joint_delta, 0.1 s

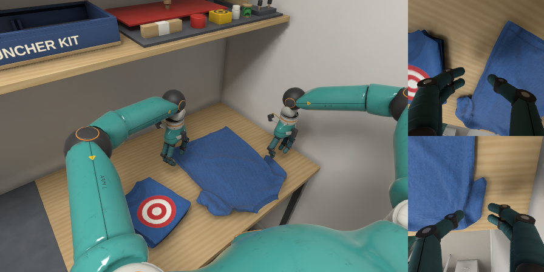R joints 113 68 -107 88 -72 68 -74, 543 -282 92, 0 0 -100, 38 -93 0, 43, tips 0 -30 145, 12 29 147, -12 29 147. L joints 106 42 -85 70 -83 81 2, 588 102 101, 1 0 -100, 66 -75 1, 40, tips 0 30 145, 12 -28 146, -12 -28 146. Torso joints 443. Base. Camera -46 178 738, 74 -20 -65, -24 -97 3

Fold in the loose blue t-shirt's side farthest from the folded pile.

R514481486509506491504501t500500500i500500500m500500500 L499499500498500500499499t500500500i500500500m500500500 B509499485
